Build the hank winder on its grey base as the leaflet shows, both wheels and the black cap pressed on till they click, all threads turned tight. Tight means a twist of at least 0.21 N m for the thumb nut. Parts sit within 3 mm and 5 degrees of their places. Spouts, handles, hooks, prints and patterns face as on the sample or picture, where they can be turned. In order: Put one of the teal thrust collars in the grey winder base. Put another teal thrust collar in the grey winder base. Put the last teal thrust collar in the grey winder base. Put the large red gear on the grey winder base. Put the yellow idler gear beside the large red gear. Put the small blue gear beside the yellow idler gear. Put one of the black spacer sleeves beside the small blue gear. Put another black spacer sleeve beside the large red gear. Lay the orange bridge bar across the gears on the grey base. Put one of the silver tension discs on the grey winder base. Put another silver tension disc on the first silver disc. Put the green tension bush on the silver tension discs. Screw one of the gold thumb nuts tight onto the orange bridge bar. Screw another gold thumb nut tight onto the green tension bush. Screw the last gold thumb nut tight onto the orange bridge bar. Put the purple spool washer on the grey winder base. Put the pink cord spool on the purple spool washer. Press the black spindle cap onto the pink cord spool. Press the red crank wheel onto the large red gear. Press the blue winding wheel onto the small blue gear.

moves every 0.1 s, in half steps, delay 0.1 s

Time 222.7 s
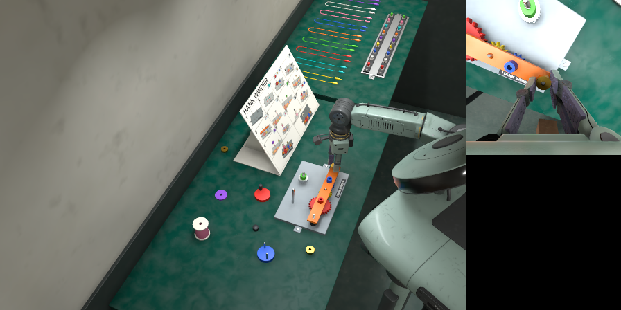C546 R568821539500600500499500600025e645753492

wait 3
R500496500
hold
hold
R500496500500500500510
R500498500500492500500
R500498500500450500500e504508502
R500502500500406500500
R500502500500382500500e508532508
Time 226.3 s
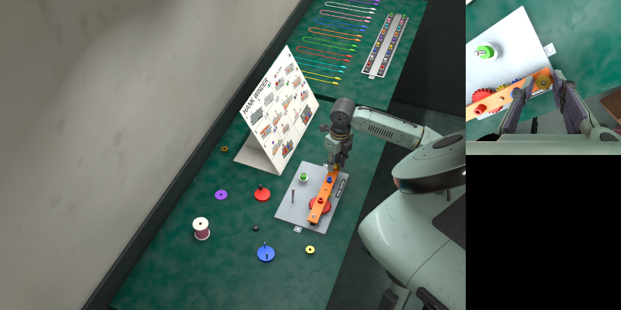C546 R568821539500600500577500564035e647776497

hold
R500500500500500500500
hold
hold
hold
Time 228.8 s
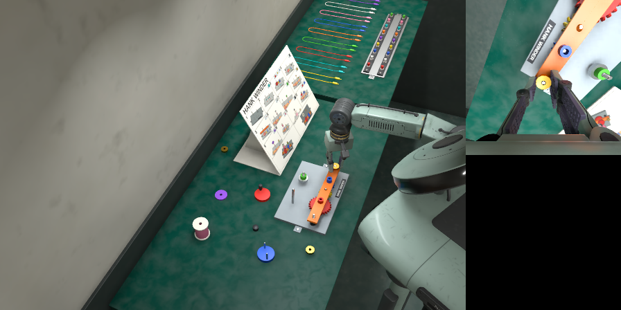C546 R569821540500600500400500510025e646755492

R499498497499624502500e502506501
R498498499500626500500e499502502
R498498499500624500500
R498498499500624500500e502502501
R500498500500616500500
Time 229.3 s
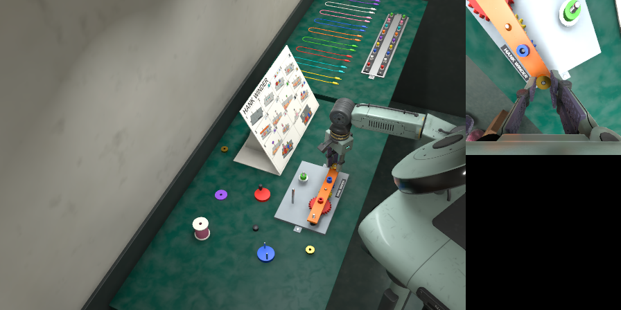C546 R569821539500600500465500594025e646755492

R500498500500576500500
R500498500500532500500
hold
hold
R498498499500500500510
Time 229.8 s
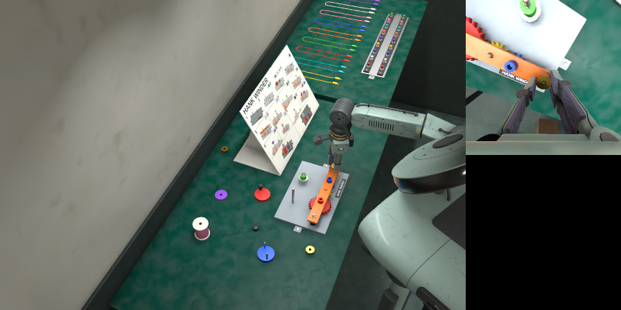C546 R569821539500600500499500600025e645754492

R498500499500492500500
R500500500500450500500
R500502500500406500500
R500502500500384500500e506532507
R500500500500380500500
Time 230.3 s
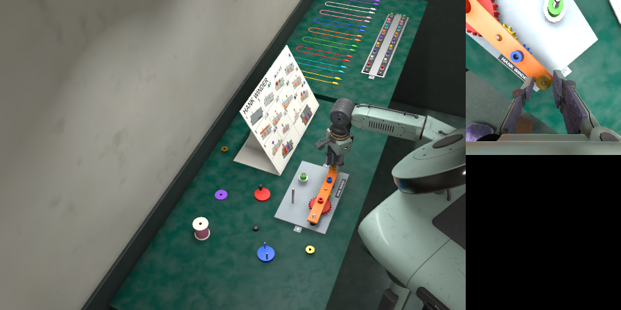C546 R568821539500600500447500585035e646760494

R500500500500376500500
R500500500500378500500e503534508
R500500500500378500500e502524505
R500500500500376500500
R500500500500378500500e499524506
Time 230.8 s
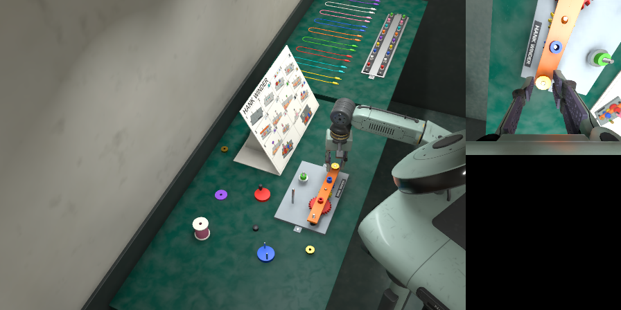C546 R568821539500600500400500492035e647768495

R499502502500378500500
R500500500501378498500e500520504
R500500500500378500500
R500500500500378500500e498522506
R500500500500378500500
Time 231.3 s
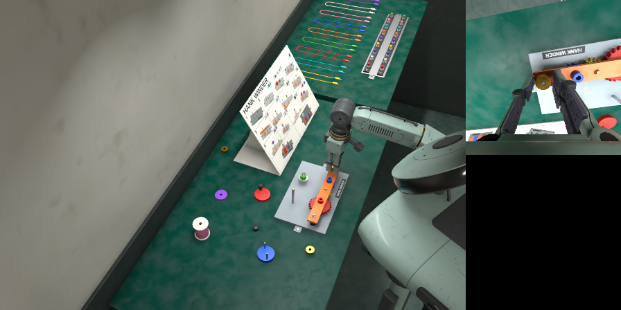C546 R568821539500600500462500407035e647774497

R500500500501378498500e498512504
R500500500500380500500e502482496
R500500500500380500500e502482496
R500500500500378500500e500500500
R500500500500376500500
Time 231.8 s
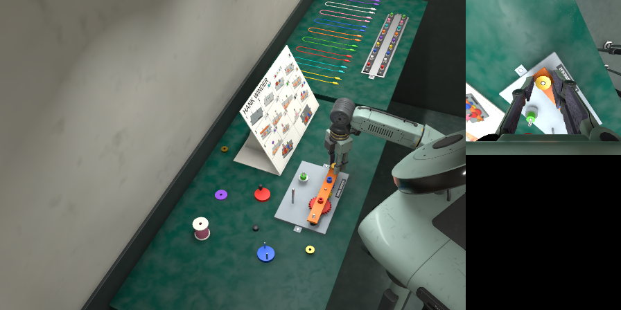C546 R568821539500600500565500424035e647774497

R500500500500378500500e500500500
R500500500500376500500e505480493
R500500500500380500500
R500500500500380500500e502512501
R500500500500384500465
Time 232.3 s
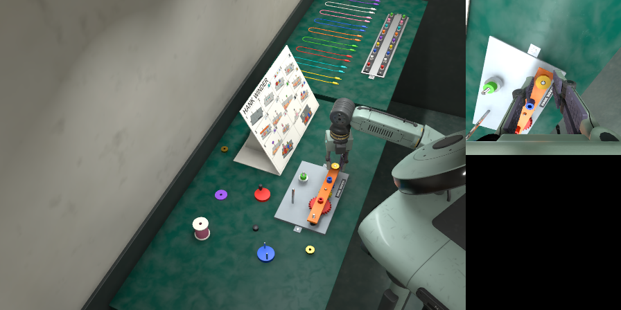C546 R568821539500600500594500533035e647775497

R500500500500410500500e499510502
R500500500500444500500
R500500500500472500500
hold
hold
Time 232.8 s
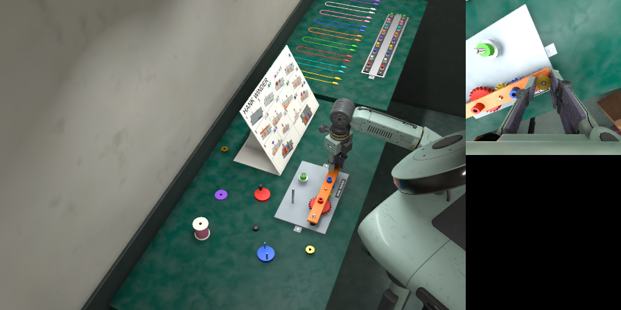C546 R568821539500600500576500564026e647777497

hold
hold
R502500501500550500500
R502500501500600500500e502482496
R502500501500624500500
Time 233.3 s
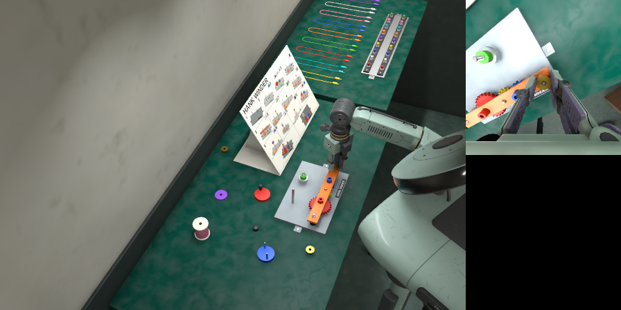C546 R568821539500600500593500536025e647776497

R502500501500628500500e502476494
R502500501500626500500e500476496
R502498501500628500500e501470494
R500498500500626500500
R501498498500626500500e501472494
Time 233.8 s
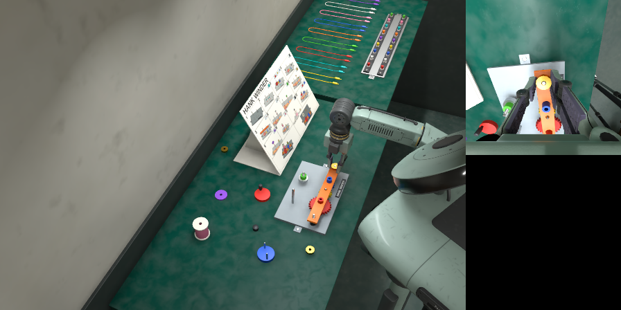C546 R568821540500600500573500431025e647769496

R501498498500626500500
R501498498500626500500e499466491
R501498498500624500500
R501498498500626500500e498464490
R501498498500626500500
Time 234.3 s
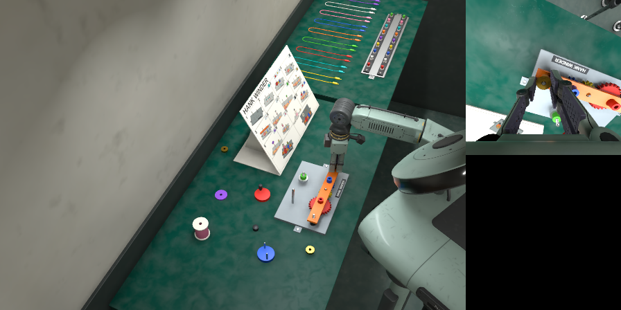C546 R568821540500600500469500405025e647762494

R501498498500626500500e495464491
R499498497500624500500
R499498497500626500500
R498498499500626500500e499492497
R498498499500624500500
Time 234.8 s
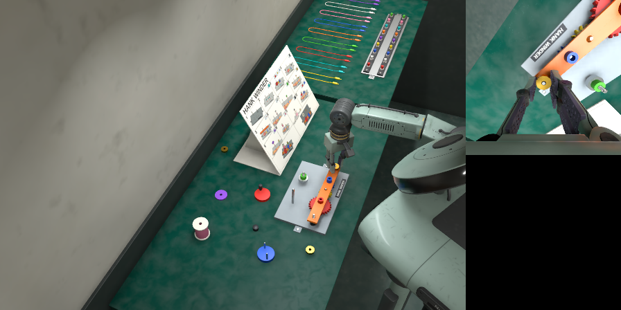C546 R569821540500600500401500487025e646756492

R498498499500626500500e500500500
R498498499500624500500
R498498499500626500500e499502502
R498498499500628500500e501508503
R500498500500628500500
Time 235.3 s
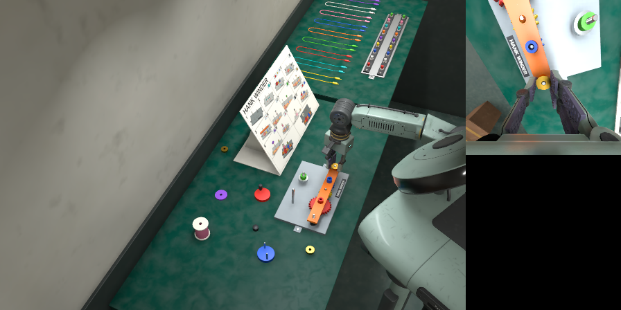C546 R569821539500600500446500584025e646756492

R500498500500616500500
R499498502500576500500
R499498502500528500500
R499498502500506500500
hold
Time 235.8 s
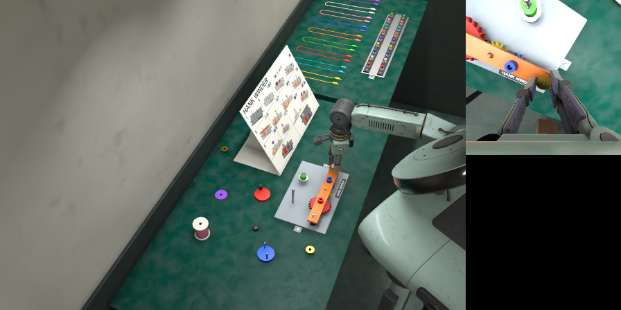C546 R568821539500600500499500600025e645753492

R500498500500500500510
hold
R500500500500492500500
R500502500500452500500e503512503
R500502500500410500500
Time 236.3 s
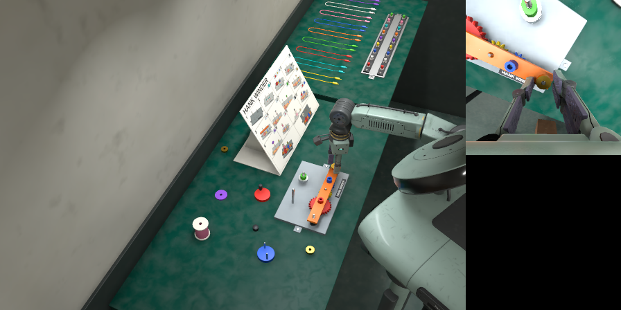C546 R568821539500600500486500599035e645754492

R500500500500386500500e506528507
R500500500500384500500
R500500500500382500500e503530508
R500502500500382500500
R499500502500382500500e501528509
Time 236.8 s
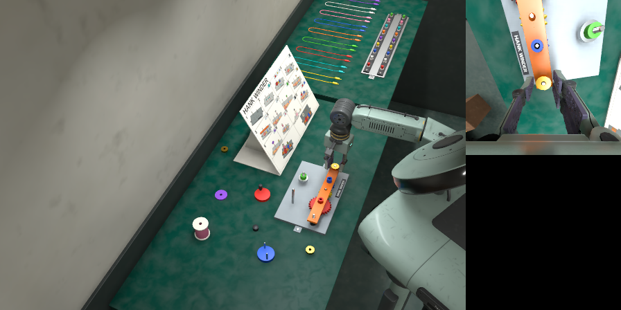C546 R568821539500600500407500538035e647763494

R500500500500384500500
R502500501501382498500e502524505
R500500500500384500500
R500500500500382500500e500520504
R500500500500382500500
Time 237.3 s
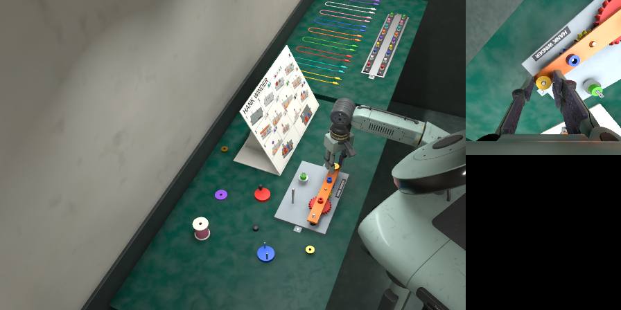C546 R568821539500600500421499439035e647770496

R500500500501382498500e497522507
R498500499500380500500e498518506
R500500500500382500500
R500500500500382500500e498522506
R500500500500384500500e496512505
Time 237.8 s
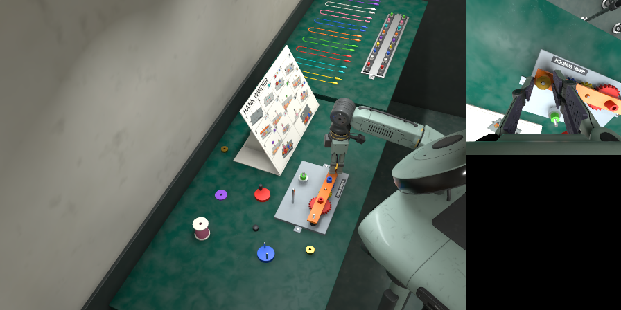C546 R569821539500600500514500401035e647775497

R500500500500382500500e502482496
R500500500500382500500e502484496
R500500500500382500500e500500500
R500502500500384500500
R500500500500382500500e499508502
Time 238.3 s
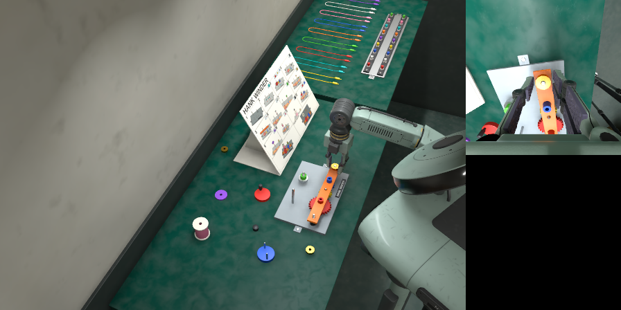C546 R568821539500600500593500463035e647775497

R500500500500382500500e502482496
R500500500500386500465e502484496
R500500500500416500500
R500500500499444502500
R500498500500472500500
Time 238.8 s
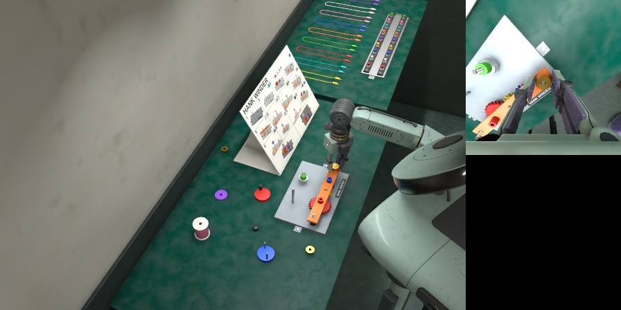C546 R568821539500600500589500545026e647775497

hold
hold
hold
hold
R503498499500546500500e502486496
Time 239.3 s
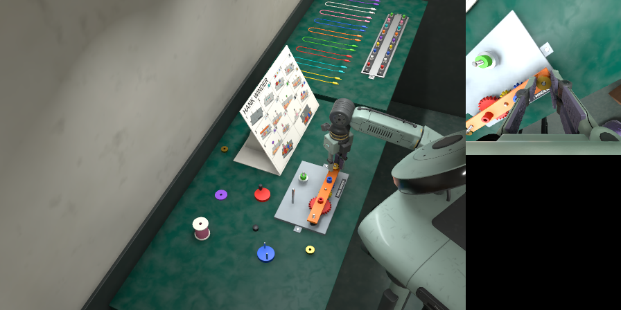C546 R568821539500600500587500549025e647775497

R503498499500590500500
R503498499500610500500e502478494
R503498499500614500500e503474493
R503498499500614500500
R501498498500614500500e501474494
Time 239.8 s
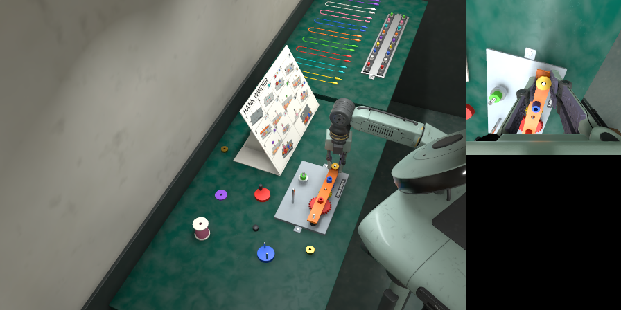C546 R568821540500600500593500463025e647770496

R501498498500616500500
R501498498500612500500e501474494
R501498498500614500500
R501498498500614500500e499468491
R501498498500614500500
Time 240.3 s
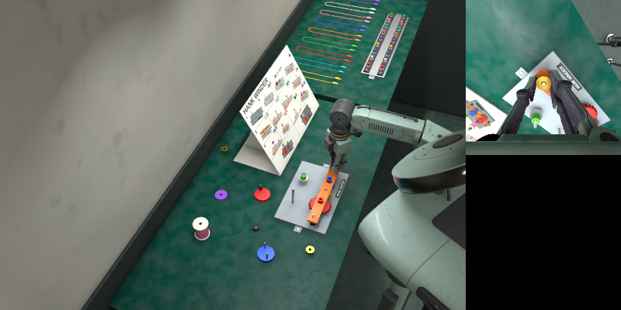C546 R569821540500600500518500402025e647763495

R501498498500614500500e498466490
R499498497500612500500
R498498499500614500500e495466491
R498498499500616500500
R498498499500614500500e498494499
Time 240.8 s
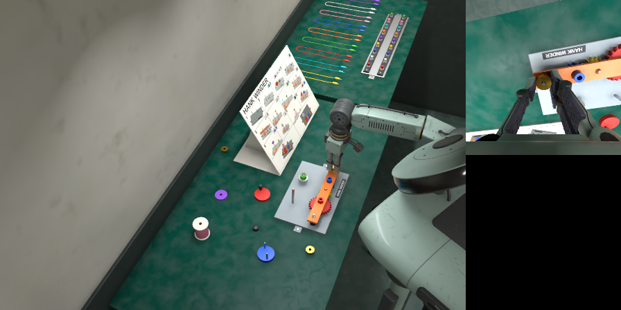C546 R569821539500600500426500433025e646756493

R500498500500612500500
R500498500500606500500
R500498500500586500500
R500498500500564500500e503514503
R499498502500550500500
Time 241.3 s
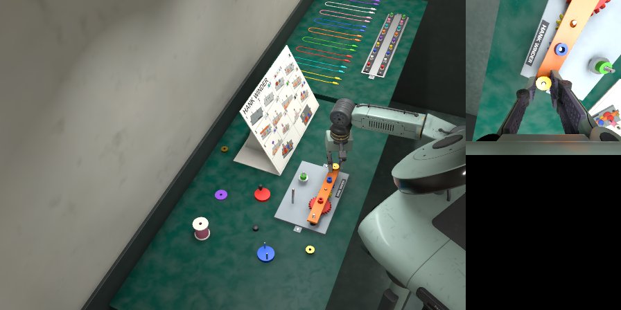C546 R569821539500600500400500510025e646755492

R499498502500550500500
R499498502500550500500
R499498502500550500500
R499498502502550501500
R499498502503548499500e501496498
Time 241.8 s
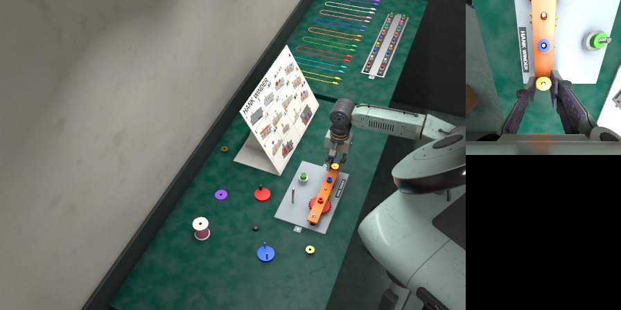C546 R568821539500600499414500551025e646755492

R500500500500484500500e499504502
hold
hold
hold
hold
R502500501500508500500
